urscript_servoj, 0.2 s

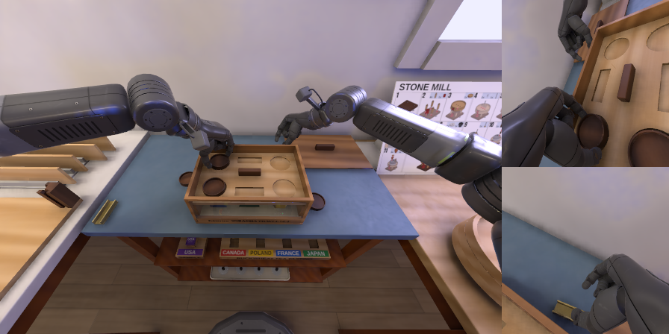R joints 104 39 -84 83 91 -52 42, 654 -99 84, -13 45 -88, 98 20 -4, 20, tips 15 22 124, 15 71 125, 6 43 75, -10 40 66, -21 39 60. L joints 125 41 -102 107 88 -54 22, 550 90 107, 6 6 -100, -70 71 0, 33, tips 15 -14 124, 15 -79 125, 6 -45 63, -10 -43 56, -22 -42 51. Torso joints 138. Base. Head 0 32. Camera 203 0 431, 70 0 -72, 0 -100 0
servoj([1.8149, 0.6806, -1.4747, 1.4400, 1.5815, -0.9140, 0.7276]) # right
rq_move(202) # right
set_thumb([0.015, 0.022, 0.124]) # right
set_index([0.015, 0.071, 0.125]) # right
set_middle([0.006, 0.043, 0.075]) # right
set_ring([-0.010, 0.040, 0.066]) # right
set_little([-0.021, 0.039, 0.060]) # right
servoj([2.1771, 0.7205, -1.7816, 1.8618, 1.5297, -0.9469, 0.3922]) # left
rq_move(168) # left
set_thumb([0.015, -0.014, 0.124]) # left
set_index([0.015, -0.079, 0.125]) # left
set_middle([0.006, -0.045, 0.063]) # left
set_ring([-0.010, -0.043, 0.056]) # left
set_little([-0.022, -0.042, 0.051]) # left
set_torso([0.138])
set_base([0.000, 0.000, 0.0000])
set_head([-0.0016, 0.5609])

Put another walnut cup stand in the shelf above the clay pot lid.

servoj([1.7848, 0.6880, -1.4825, 1.4590, 1.5549, -0.8848, 0.7398]) # right
servoj([2.1749, 0.7232, -1.7824, 1.8629, 1.5276, -0.9451, 0.3909]) # left
rq_move(205) # left
set_thumb([0.015, -0.013, 0.124]) # left
set_index([0.015, -0.078, 0.125]) # left
set_middle([0.006, -0.045, 0.062]) # left
set_little([-0.022, -0.041, 0.051]) # left
set_head([-0.0026, 0.5592])
